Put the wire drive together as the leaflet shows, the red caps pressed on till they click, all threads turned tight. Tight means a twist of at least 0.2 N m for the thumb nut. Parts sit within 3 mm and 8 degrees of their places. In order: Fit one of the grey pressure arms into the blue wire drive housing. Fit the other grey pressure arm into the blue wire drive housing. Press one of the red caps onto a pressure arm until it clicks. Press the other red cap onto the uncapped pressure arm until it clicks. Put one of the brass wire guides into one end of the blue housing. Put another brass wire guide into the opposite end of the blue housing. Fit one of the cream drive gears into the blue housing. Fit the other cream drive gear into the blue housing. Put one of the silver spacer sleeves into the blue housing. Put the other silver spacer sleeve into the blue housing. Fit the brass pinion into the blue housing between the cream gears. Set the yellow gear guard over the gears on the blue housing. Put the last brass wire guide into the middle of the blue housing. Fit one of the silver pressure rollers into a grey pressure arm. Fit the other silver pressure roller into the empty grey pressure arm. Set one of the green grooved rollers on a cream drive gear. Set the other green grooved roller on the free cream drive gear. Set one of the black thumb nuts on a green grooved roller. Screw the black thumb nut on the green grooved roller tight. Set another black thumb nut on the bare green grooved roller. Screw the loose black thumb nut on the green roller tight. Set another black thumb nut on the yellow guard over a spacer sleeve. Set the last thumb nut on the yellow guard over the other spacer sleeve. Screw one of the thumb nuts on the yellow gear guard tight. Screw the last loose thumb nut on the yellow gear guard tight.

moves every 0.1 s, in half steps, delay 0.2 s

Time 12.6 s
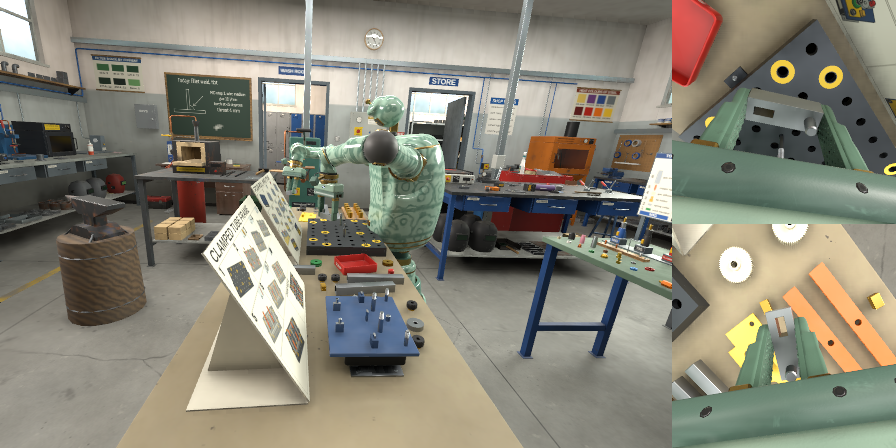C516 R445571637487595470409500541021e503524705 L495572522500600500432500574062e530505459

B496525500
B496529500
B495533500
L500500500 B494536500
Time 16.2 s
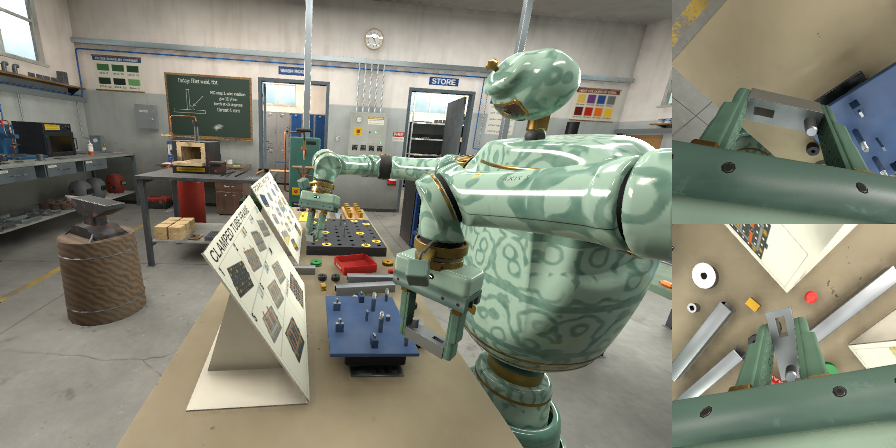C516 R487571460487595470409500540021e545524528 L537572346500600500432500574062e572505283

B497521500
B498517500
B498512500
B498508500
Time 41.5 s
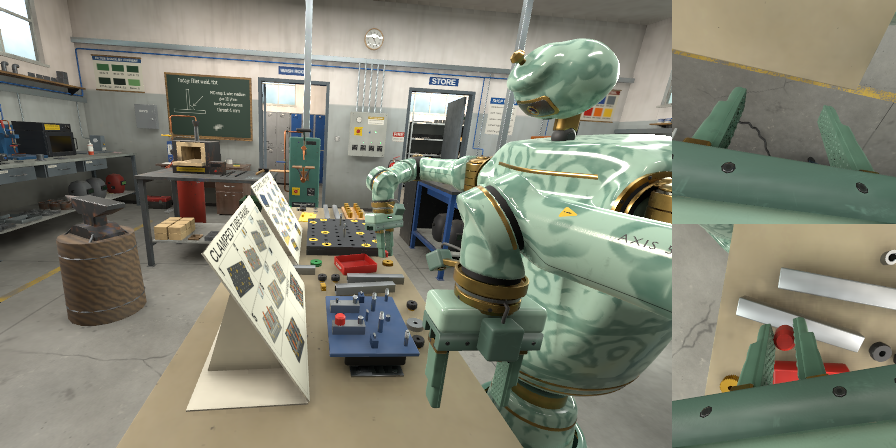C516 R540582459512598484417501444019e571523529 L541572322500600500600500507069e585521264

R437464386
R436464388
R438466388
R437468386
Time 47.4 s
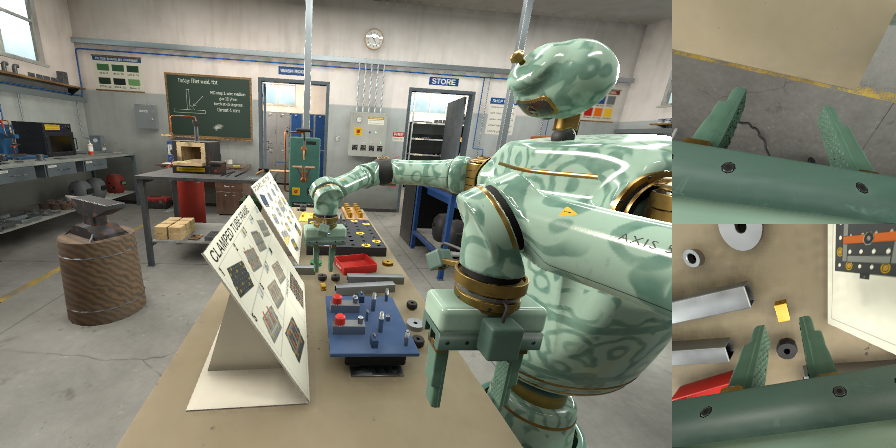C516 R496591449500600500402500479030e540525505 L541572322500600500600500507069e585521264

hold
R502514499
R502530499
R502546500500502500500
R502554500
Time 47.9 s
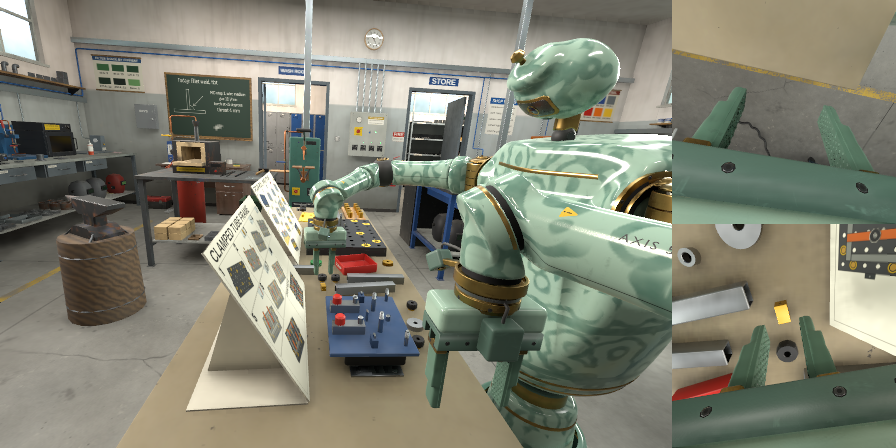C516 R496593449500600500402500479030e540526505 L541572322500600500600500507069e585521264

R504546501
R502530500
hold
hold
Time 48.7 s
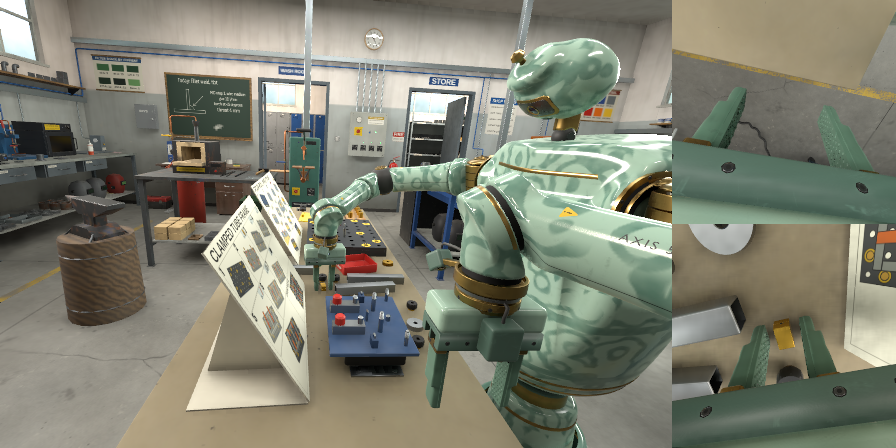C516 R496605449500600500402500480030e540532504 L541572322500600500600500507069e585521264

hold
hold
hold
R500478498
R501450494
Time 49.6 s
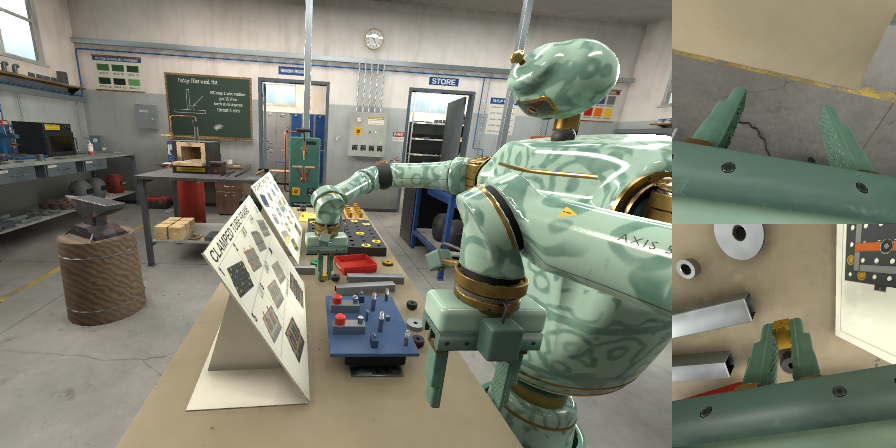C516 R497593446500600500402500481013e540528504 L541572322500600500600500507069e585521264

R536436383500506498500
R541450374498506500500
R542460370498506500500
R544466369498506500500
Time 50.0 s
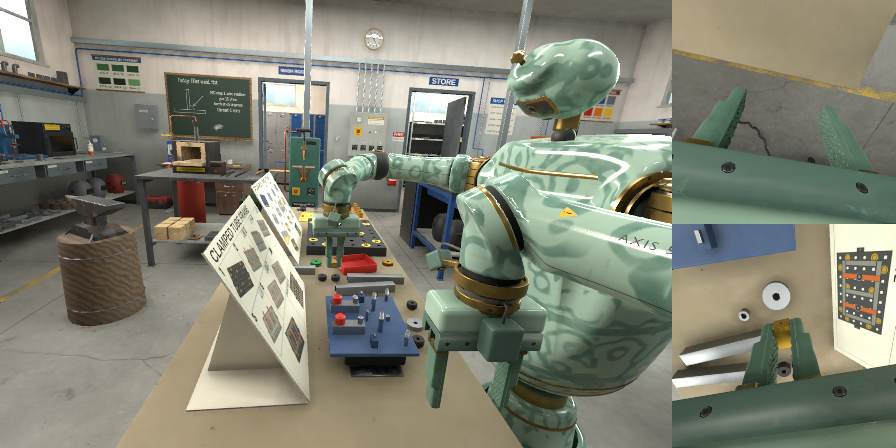C516 R504576425500600500401500485013e533519494 L541572322500600500600500507069e585521264

R543468366498506500500
R542470368
R544478367498504500500
R543492373498506500500
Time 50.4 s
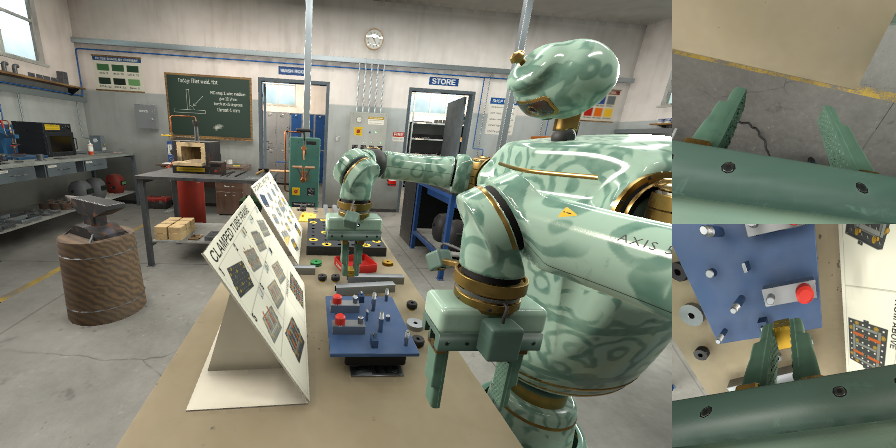C516 R512570402500600500401500489013e526517473 L541572322500600500600500507069e585521264

R537522390
R527550414500502502500
R516562452
R507558481498502501500
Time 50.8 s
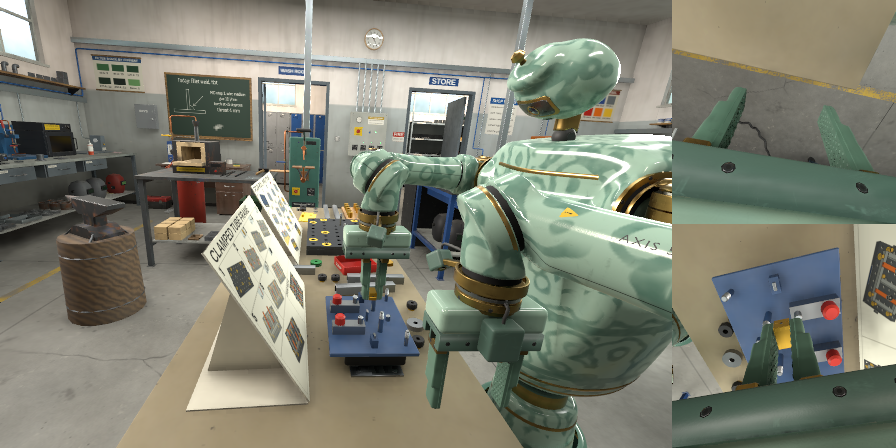C516 R521571374501600501400501492013e525517448 L541572322500600500600500507069e585521264

R500540498
R500518502
R500504502
hold
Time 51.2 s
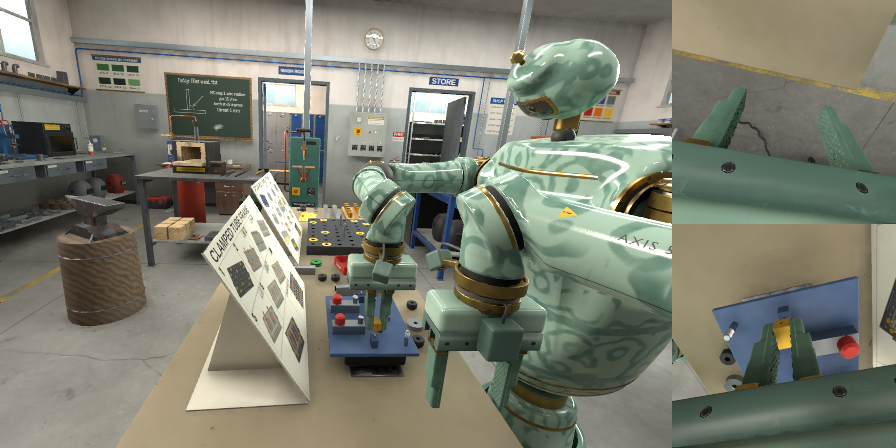C516 R522581369500600500400500493013e526524442 L541572322500600500600500507069e585521264

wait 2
R501504502
R501510502
R501514502
R500514500
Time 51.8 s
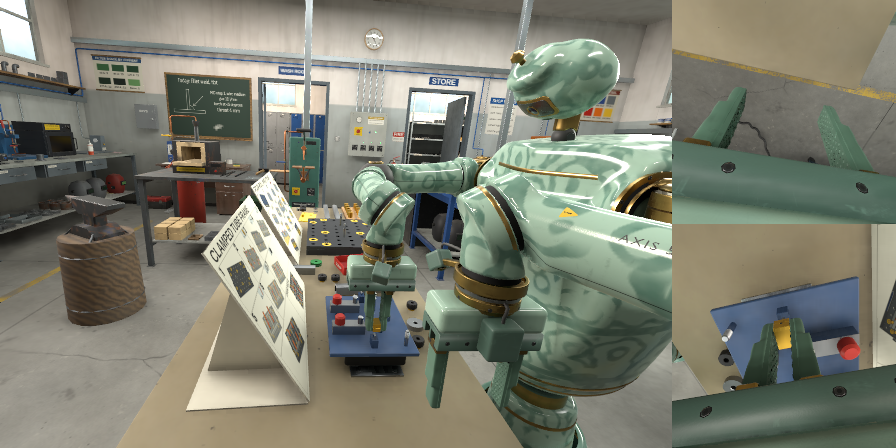C516 R522581369500600500400500493013e526525442 L541572322500600500600500507069e585521264

R500516500
R502516500
R502510500500502500500
hold
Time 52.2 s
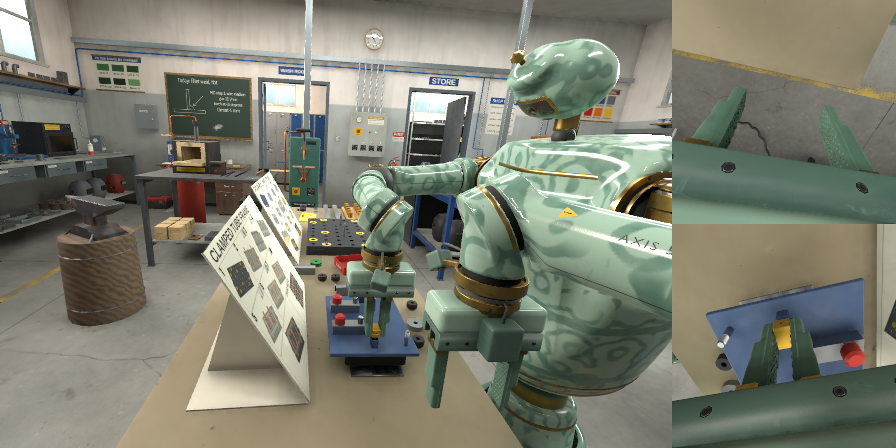C516 R522584370500600500400500493013e526527442 L541572322500600500600500507069e585521264

hold
R502502500500500500510
R502502500500500500507
R500496500
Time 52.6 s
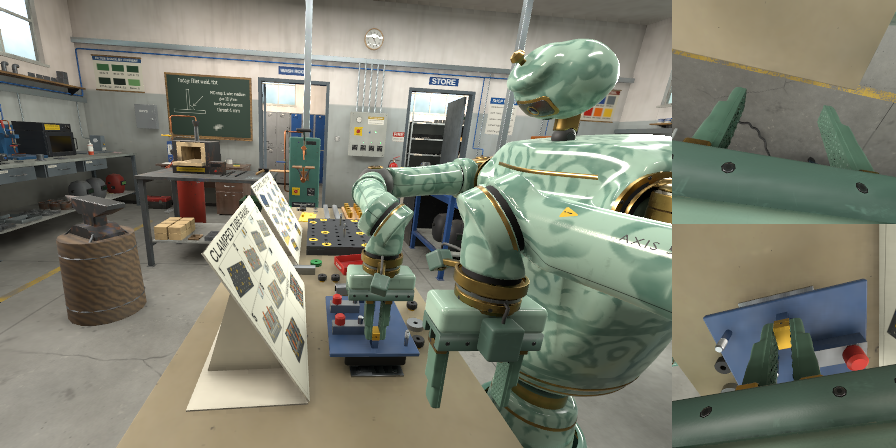C516 R522586370500600500400500494013e526527442 L541572322500600500600500507069e585521264

R500478500
R500460502
R492448506
R480446514
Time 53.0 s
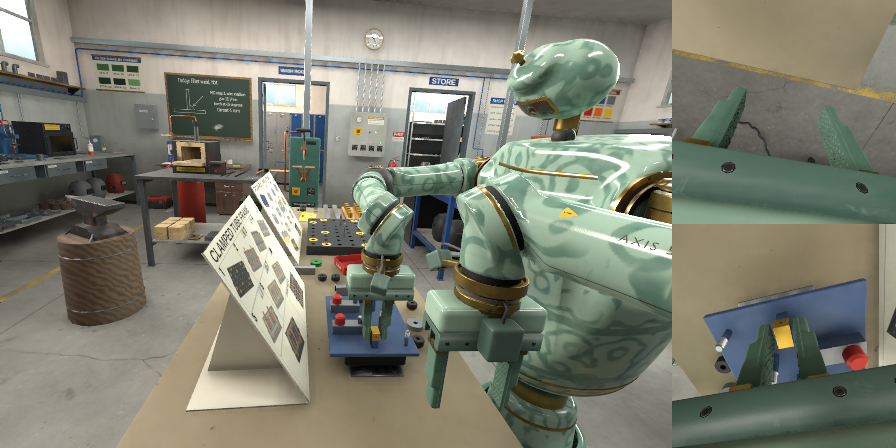C516 R522586370500600500400500494020e526527442 L541572322500600500600500507069e585521264

R451454531
R427466546
R430480545
R449490533
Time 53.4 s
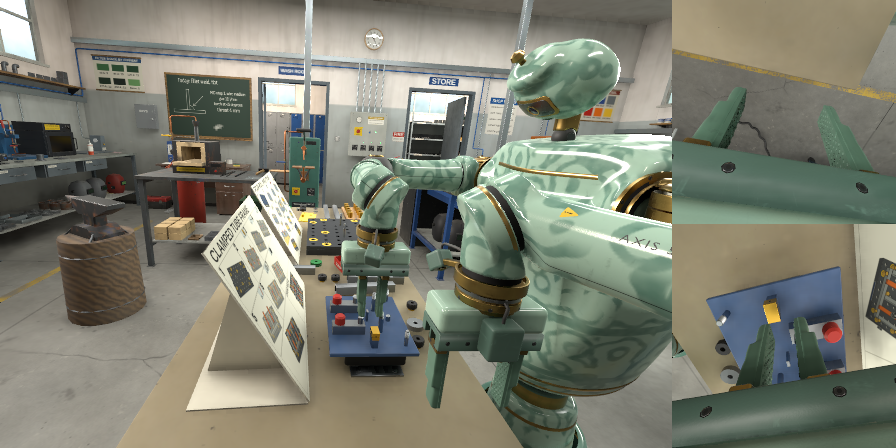C516 R518574373500600500400500494020e525520445 L542572322500600500600500507069e585521264

R475496519
hold
hold
hold
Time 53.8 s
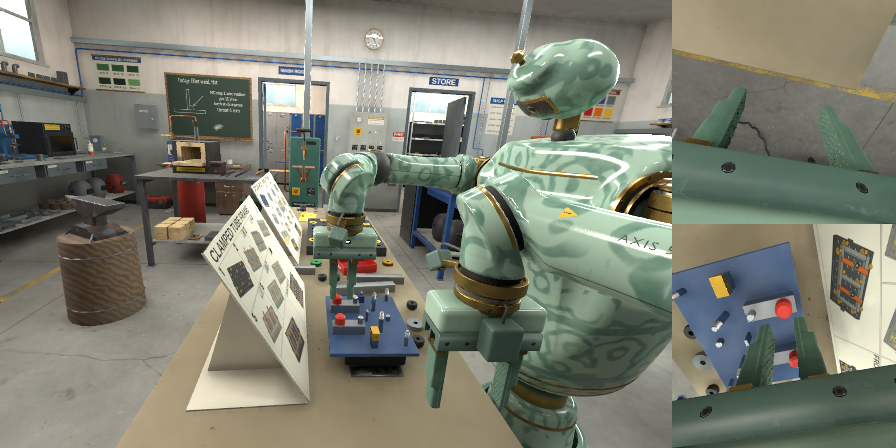C516 R507572379501600500400501494020e525517450 L541572322500600500600500507069e585521264

B500499500
B501496500
B501491500
B502485500
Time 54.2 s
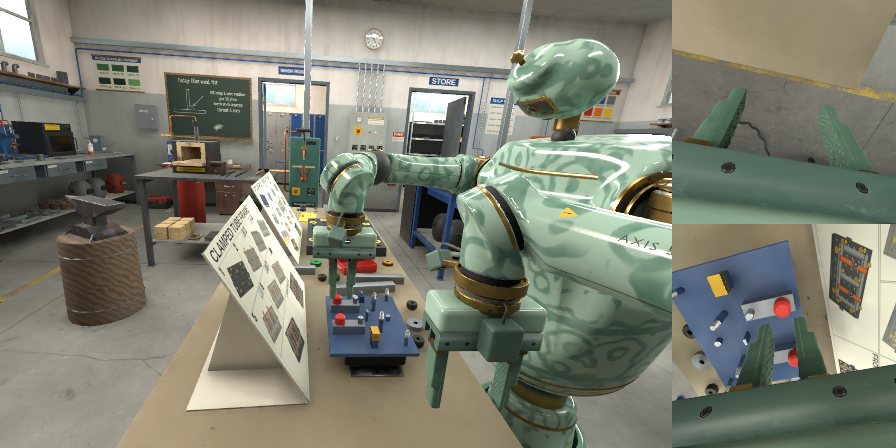C516 R506572380500600500400500494020e525517450 L541572322500600500600500507069e585521264

B502480500
B503475500
B504470500
B504465500
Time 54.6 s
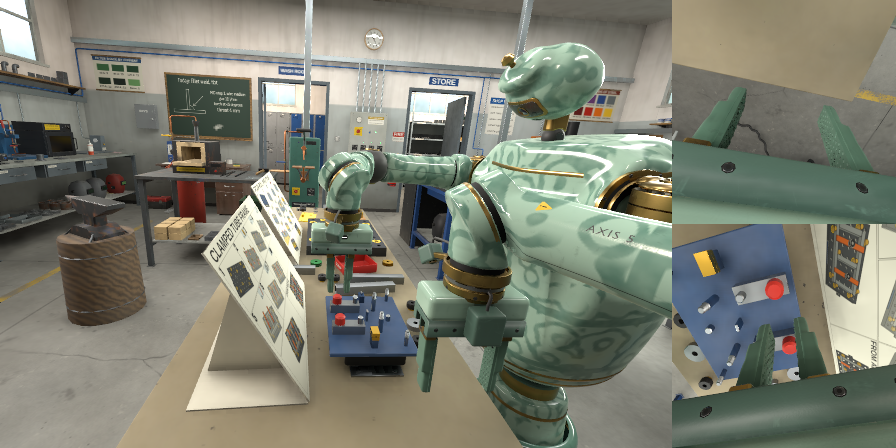C516 R505572386500600500400500494020e523517456 L540572329500600500600500507069e584521269

B505461500
B505456500
B506452500
B506448499
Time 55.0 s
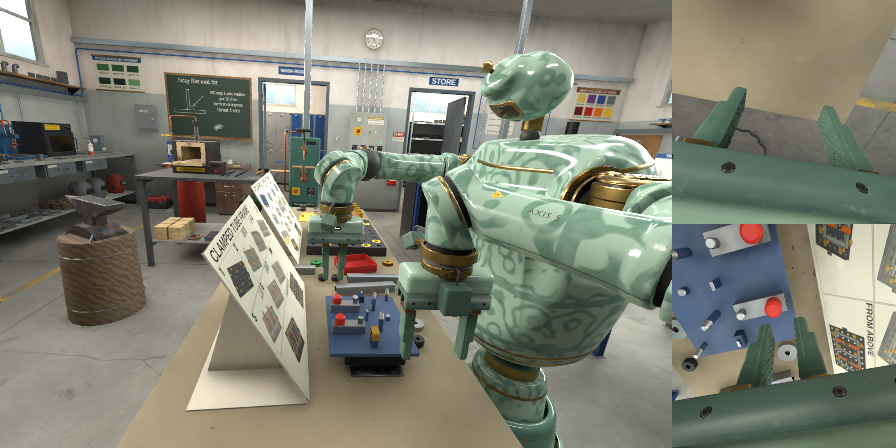C516 R502572401500600500400500494020e521517469 L537572343500600500600500507069e581521283

B507444499
B507441500
B508437500
B508434500
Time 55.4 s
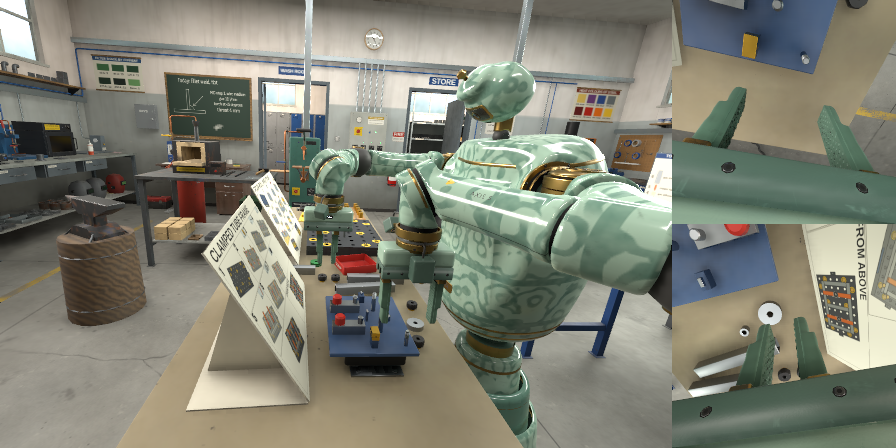C516 R498572423500600500400500494020e517517491 L533572365500600500600500507069e576521304

B509431500
B509429500
B509428499
B509426499
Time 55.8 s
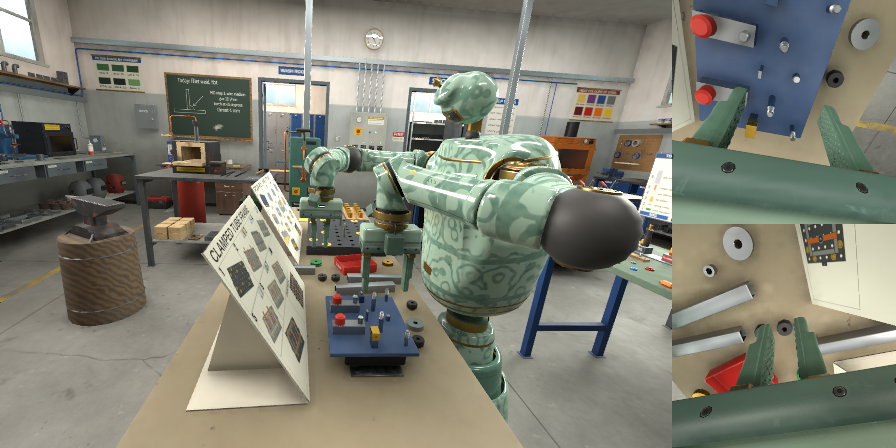C516 R492572451500600500400500494020e511517517 L527572393500600500600500507069e571521331

B509424500
B510422500
B510421500
B510421500
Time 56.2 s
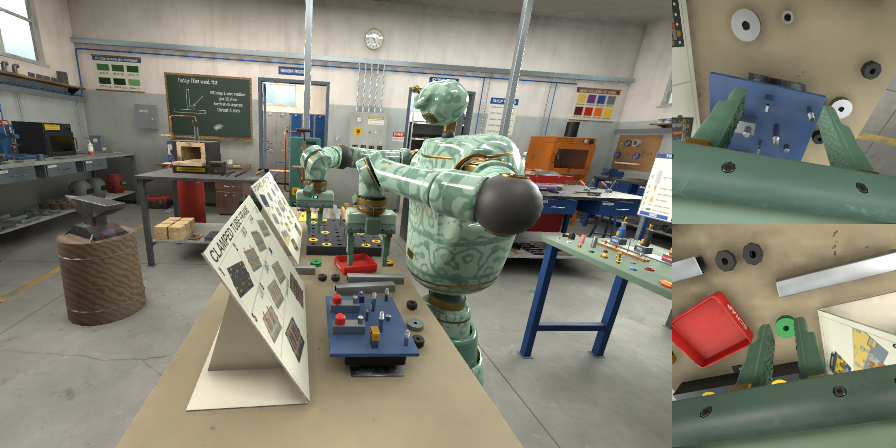C516 R486572481500600500400500494020e505517548 L521572423500600500600500507069e565521361

B509422500
B509423499
B509422500
B510424500
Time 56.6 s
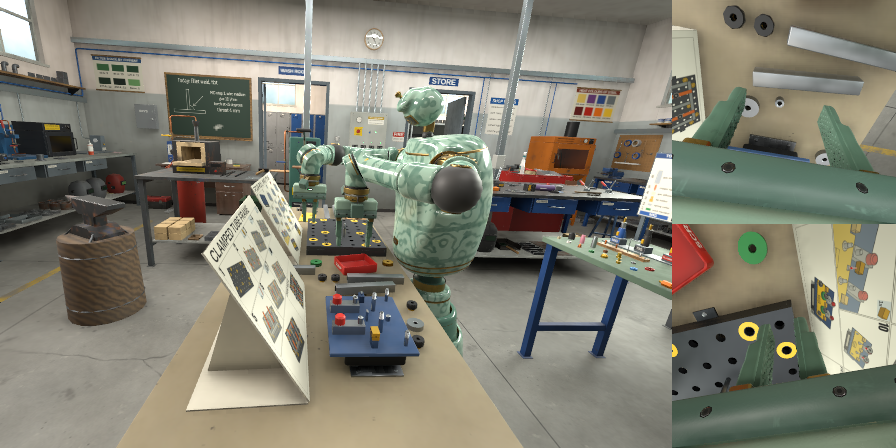C516 R480572510500600500400500494020e499517580 L515572452500600500600500507069e558521393

B509425499
B509427499
B509430500
B508433500
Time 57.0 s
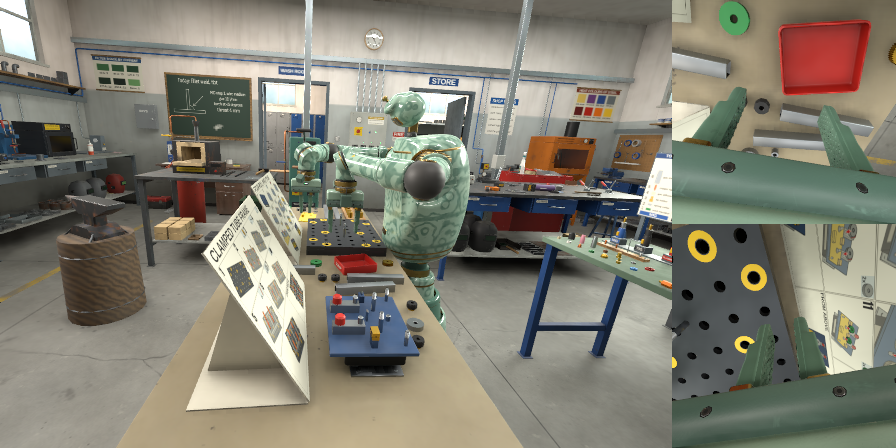C516 R474572541500600500400500494020e493517611 L509572483500600500600500507069e552521425

B508435500
B508438500
B507441500
B506444499
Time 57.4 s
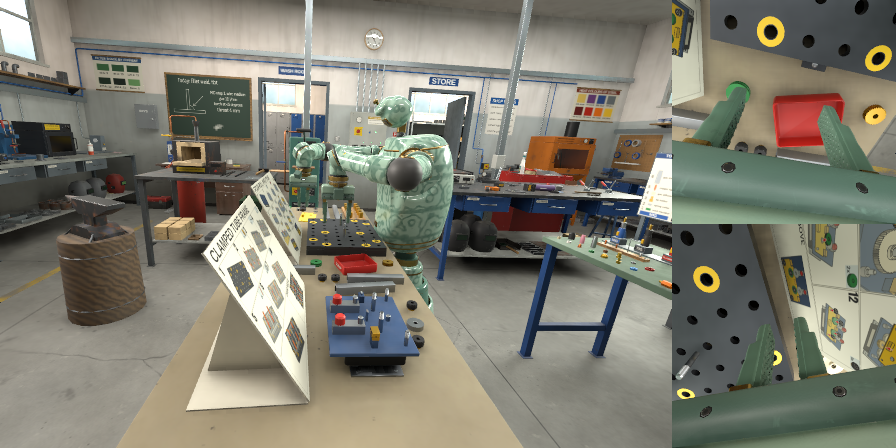C516 R469572569500600500400500494020e487517639 L503572511500600500600500507069e546521453

B506449499
B506453500
B506457500
B505462500
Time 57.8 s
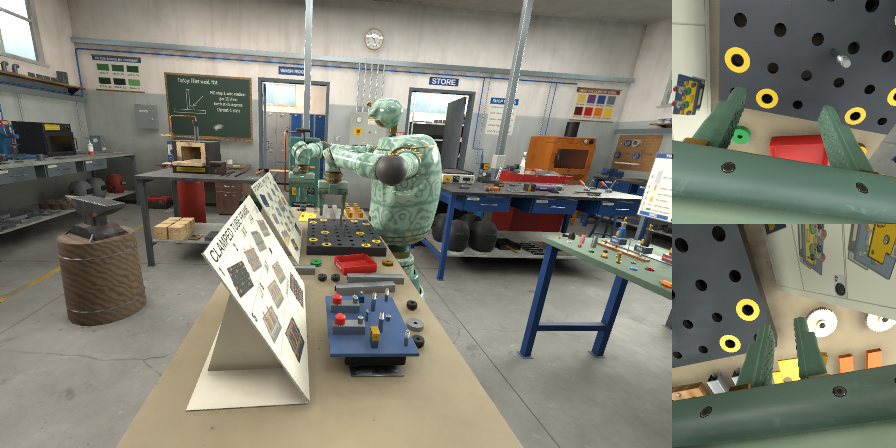C516 R464572595500600500400500494020e483517663 L498572537500600500600500507069e542521476

B504467500
B503471500
B503476500
B503481500
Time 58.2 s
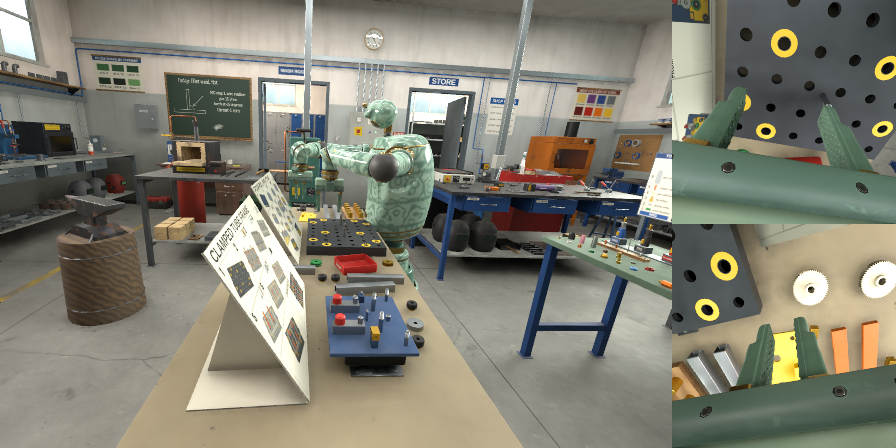C516 R461572610500600500400500494020e480517679 L495572552500600500600500507069e538521492

B502486500
B501492500
hold
hold
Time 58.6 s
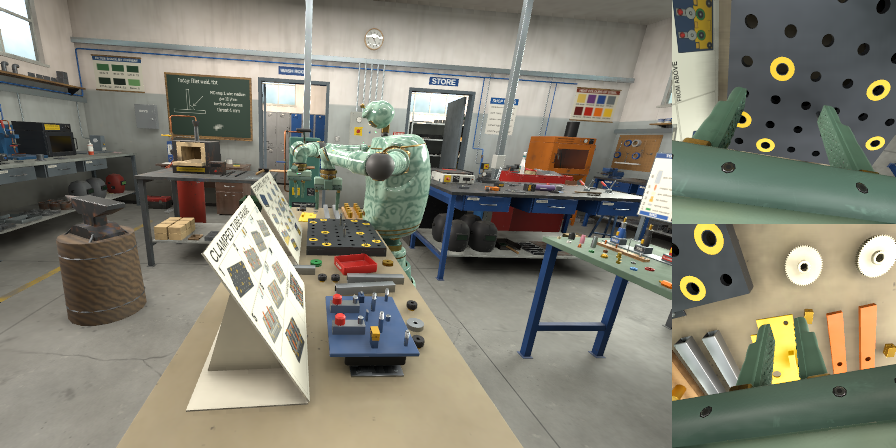C516 R459572617500600500400500494020e478517687 L494572559500600500600500507069e537521500

hold
hold
R500500502500498500508
R489502510500482500500
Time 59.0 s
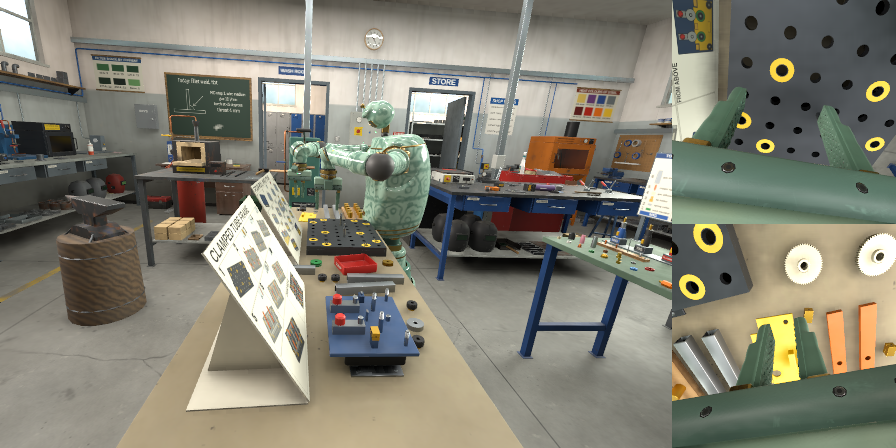C516 R459572617500600500400500494020e478517688 L494572559500600500600500507069e537521501

R479506520498462500500
R468508531496434499500
R461510536496412499500
R458510537496398499500
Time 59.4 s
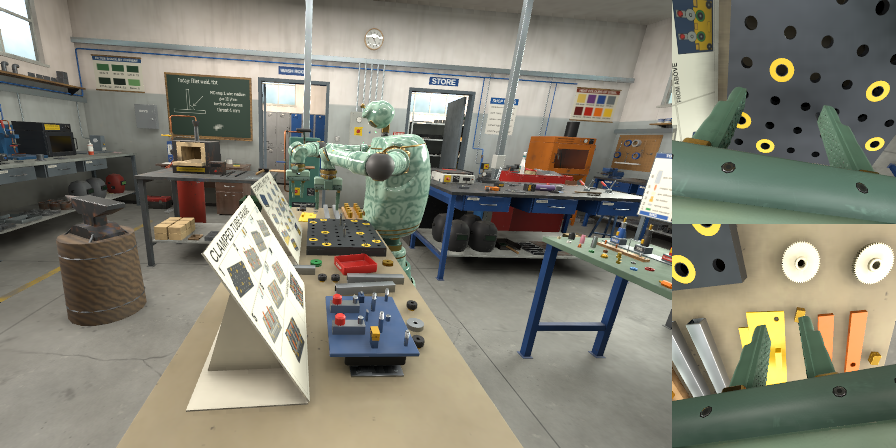C516 R457572619501600499402500481028e478517689 L494572559500600500600500507069e537521501

R461512536496392499500
R465510535496390499500
R465510533499392498500
R468508531499392496500
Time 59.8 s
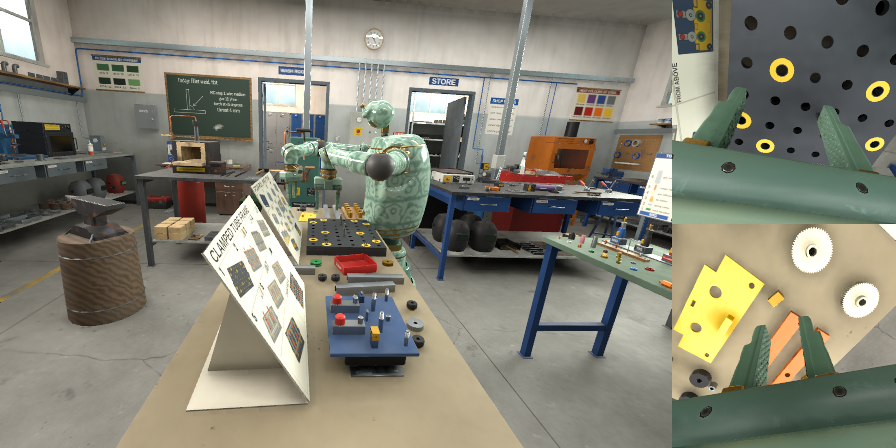C516 R448575626504600498436500423028e477516693 L494572559500600500600500507069e537521501

R468508529501390496500
R470508532500390498500
R470508530500392498500
R470508532503392497500
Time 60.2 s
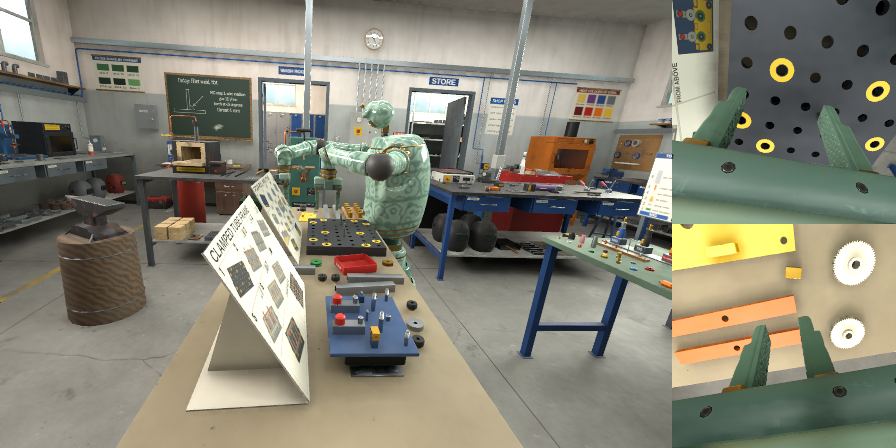C516 R440577634508600502518500402028e478514692 L494572559500600500600500507069e537521501

R468508531505390497500
R468508529504392499500
R466508529504390499500
R466508529504390499500
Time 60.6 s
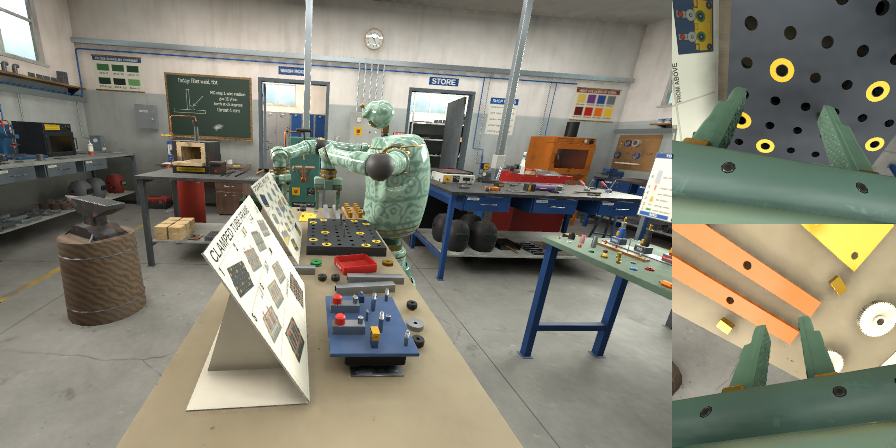C516 R434579640507599509582500442028e478513688 L494572559500600500600500507069e537521501

R466508531506390499500
R464510530506392501500
R462512530505392503500
R460514531503392503500
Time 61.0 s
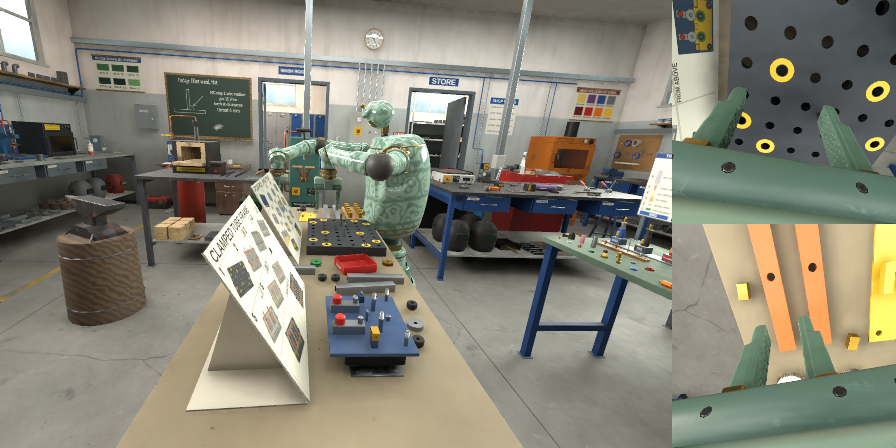C516 R427581645499599514600500508028e478512688 L494572559500600500600500507069e537521501

R457516533503392503500
R457522533503396503500
R460528531503406505500
R470532522501432504500
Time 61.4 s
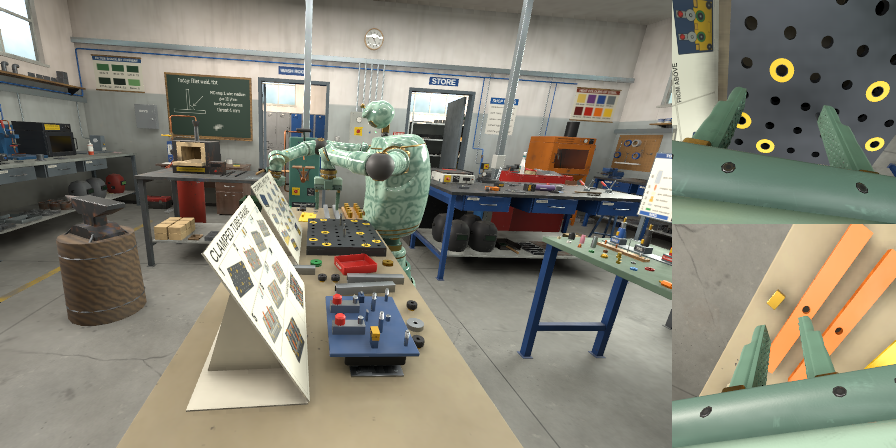C516 R419584652487599511566500575028e478513693 L494572559500600500600500507069e537521501

R485532511501460502500
R495520503501482502500
hold
R502500500
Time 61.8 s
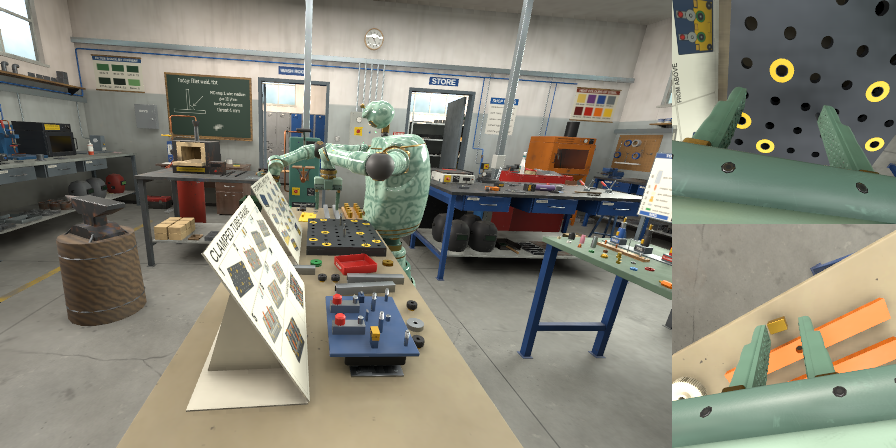C516 R412590656481598504521500598028e477518698 L494572560500600500600500507069e537521501

hold
R502502499
R504510491500498500500
R506524483500494500500
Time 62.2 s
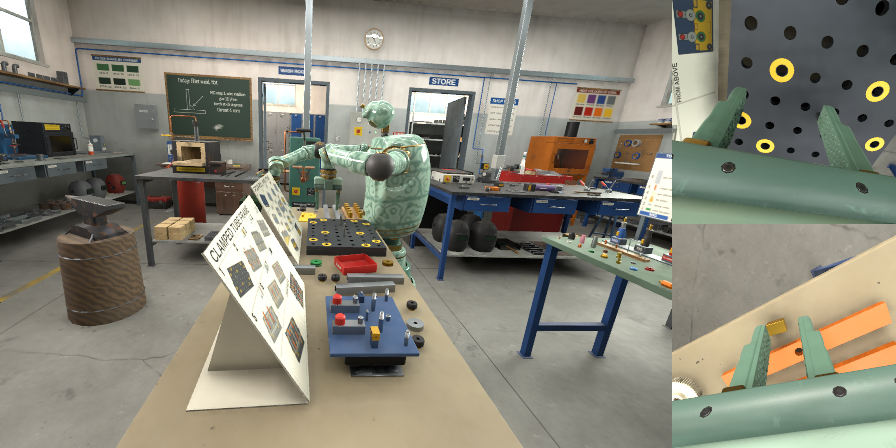C516 R412591656480598504518500598028e477519698 L494572559500600500600500507069e537521501

R506544483500490500500
R505556487500488500500
R505550495500492500500
R502532499
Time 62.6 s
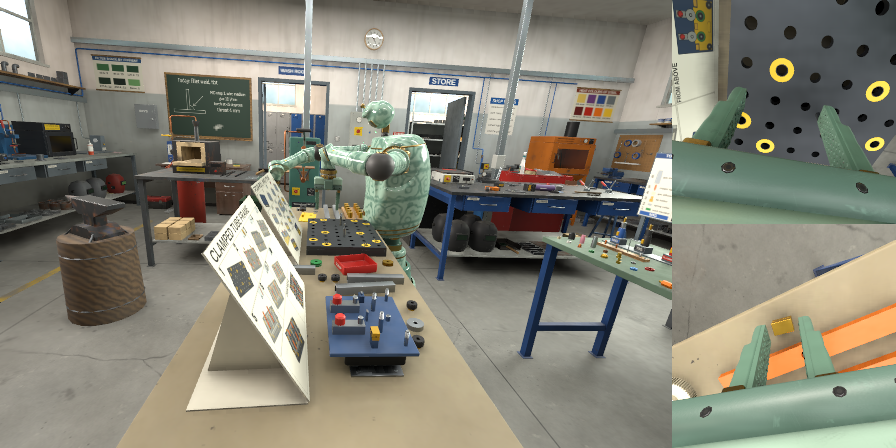C516 R413596653480598503514500599028e477522696 L494572559500600500600500507069e537521501

hold
hold
R500498500
R502500500500500500472
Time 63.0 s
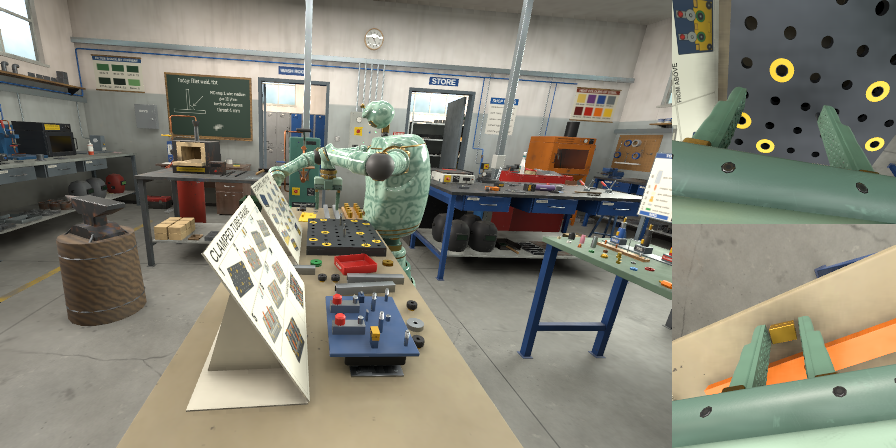C516 R413604653480598502511500599028e478527694 L494572560500600500600500507069e537521501

hold
hold
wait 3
R500478502
R500454502 L499498504
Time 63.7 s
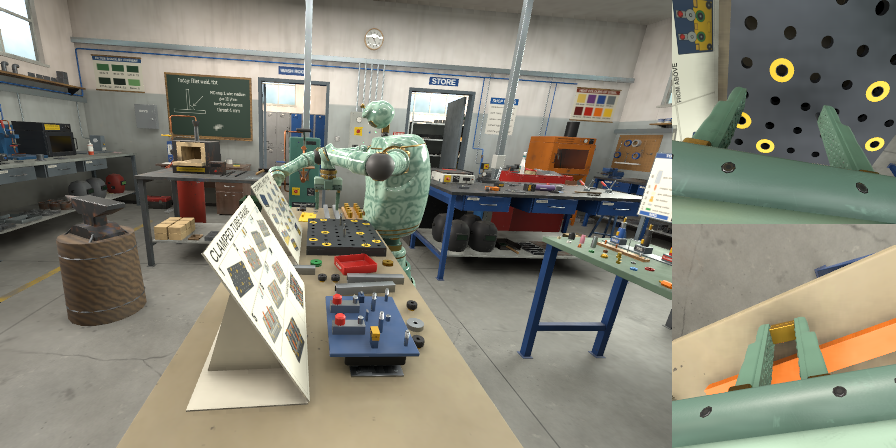C516 R414604653480598502511500599021e478527694 L494572559500600500600500507069e537521501

R505420503 L488498518500496500500
R517398506 L473500537502490500500
R533388516 L452500562502480500500
R553398527499500498500 L434500585504472501500
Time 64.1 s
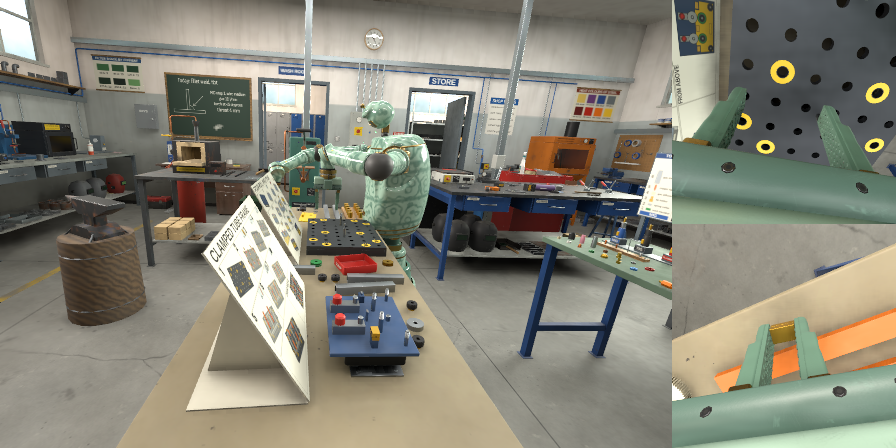C516 R414596653480598502511500599021e477521697 L493572561500600500600500508069e535521502

R579424540 L422498603505464503500
R600456547e532454596 L419498606507458506500
R616478538e536468591 L416498607507452506500
R624488522 L417500605507448506500
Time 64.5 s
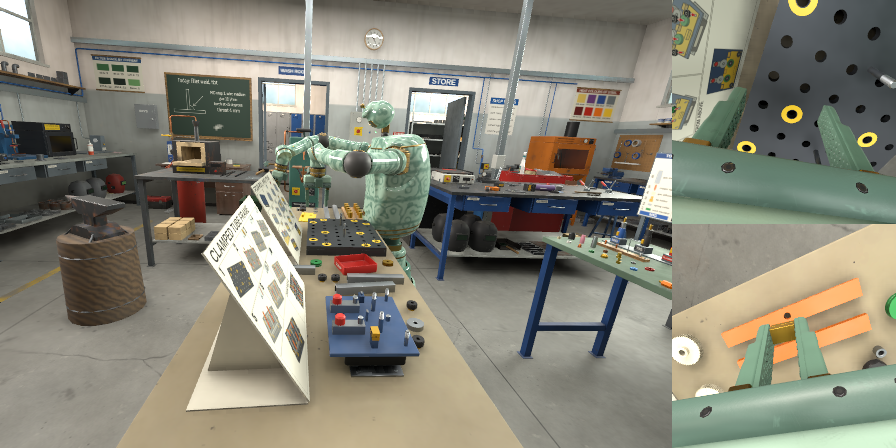C516 R424576658480598502510500599021e481505711 L480572577500600502597500526069e516520512

R631492505 L415498605509446506500
R629494492 L417498604508446508500
R625492483 L415498603508444510500
R619492477499500498500 L414498603506444510500
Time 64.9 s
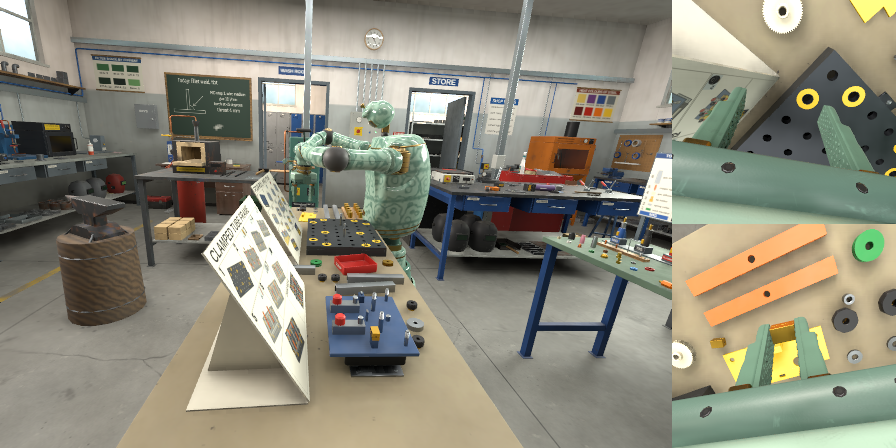C516 R448572664479598502510500599021e487499726 L463572599496600506581500558069e499518531

R593494479 L414502592506450510500
R563496484 L415512570504454509500
R533498490 L416528525504458509500
R514500495500500498500 L418544480504462509500
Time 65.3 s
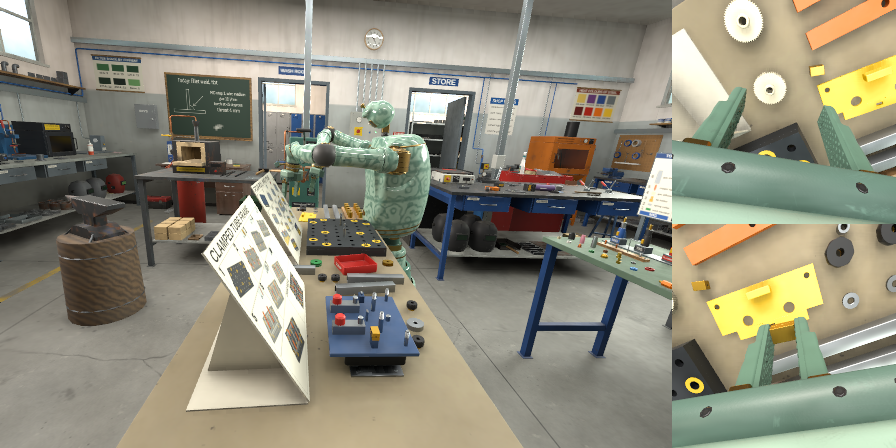C516 R471571660479598502510500599021e489496728 L445572619490599507554500584069e489517553

R502500499 L425560445504466509500
L436570433502470509500
L459566449501480506500
L481552475499490504500
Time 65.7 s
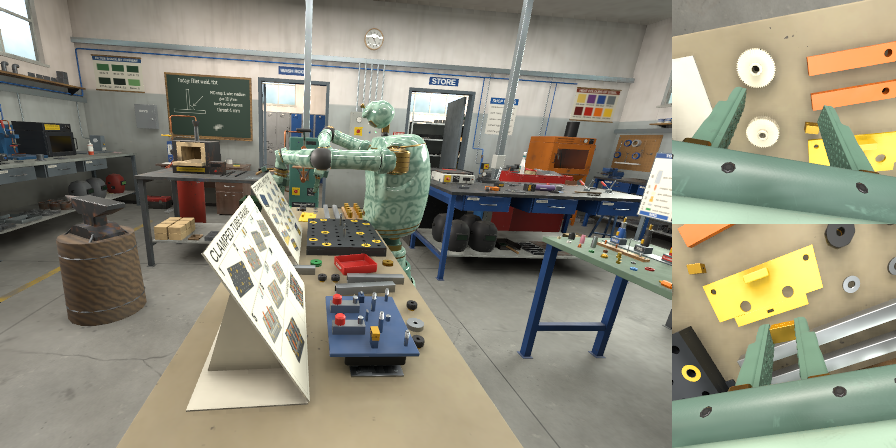C516 R475571659480598502510500599021e489495727 L429581619484599505529500596069e487522562

R502498500 L496530491
L501510496500498502500
L501500496
hold
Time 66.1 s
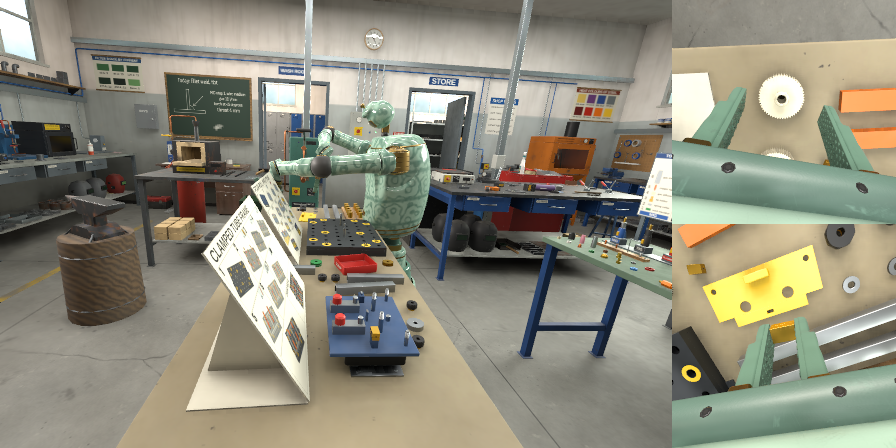C516 R475571659480598502510500599021e489495727 L423591612481598503519500598069e487529562

L500502500
L500512502
L500528502
L500546500
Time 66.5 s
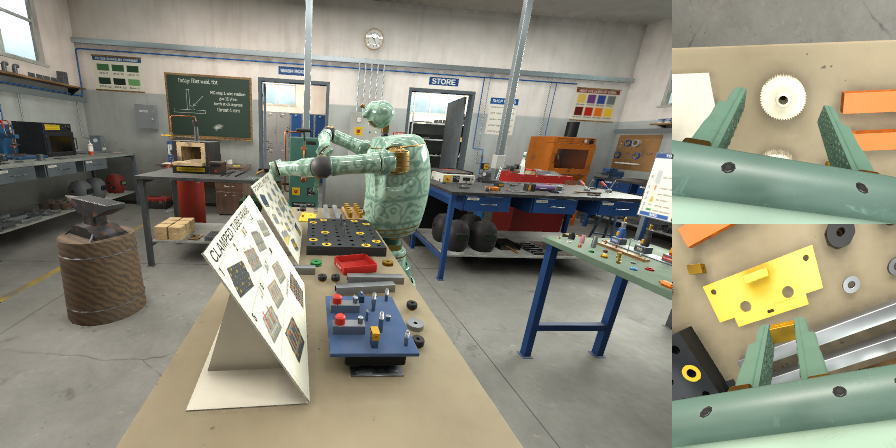C516 R475571659480598502510500599021e489495727 L423592612481598503519500598069e487529562

L502556500
L502546500
L502528500
L500512500
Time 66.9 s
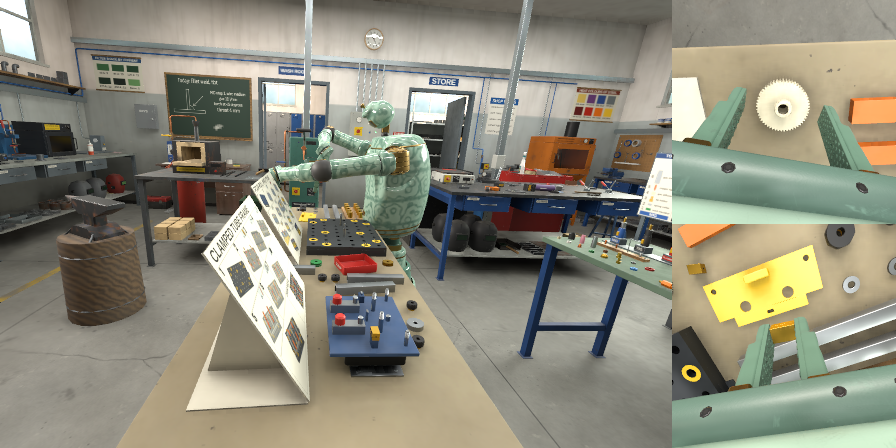C516 R475571659480598502510500599021e489495727 L423599612481598503519500598069e488534564

L500502500
hold
L502498500500500500460
L500498500500500500460
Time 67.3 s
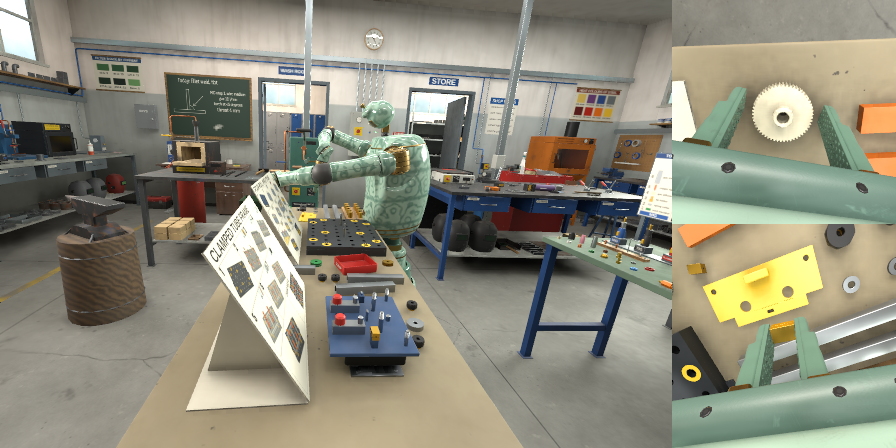C516 R475571659480598502510500599021e489495727 L423605612481598503518500598069e488536565

L500498500500500500460
L502498500500500500490
L502498500500500500490
L500498498500500500490
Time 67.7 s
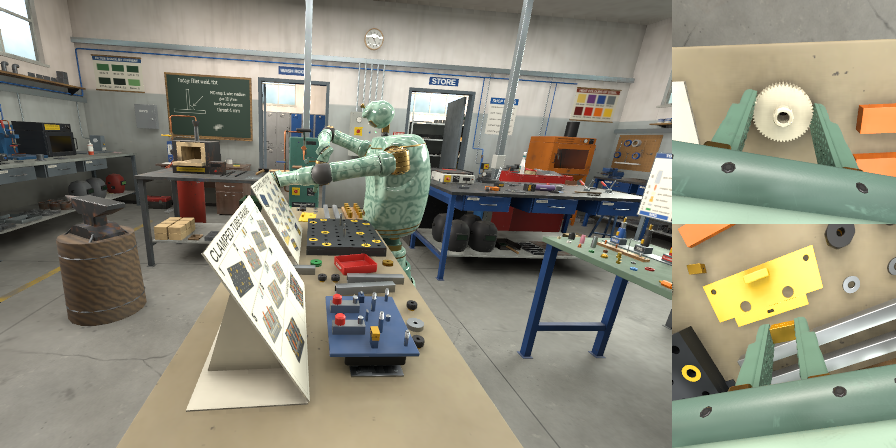C516 R475571659480598502510500599021e489495727 L422605612481598503518500598051e488536565

hold
hold
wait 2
L502476500
L502446500
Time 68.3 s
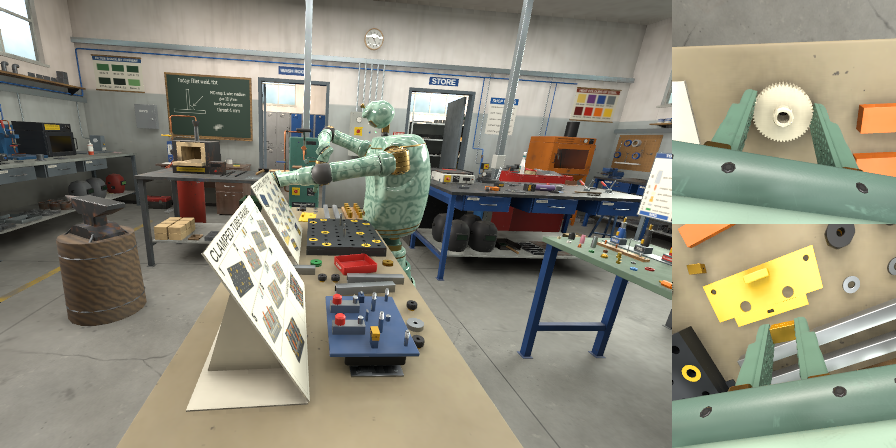C516 R475571659480598502510500599021e489495727 L423605612481598503519500598051e488536565

L506408501
L516386502500500500500e499432469
L535384500e501426461
L557402501
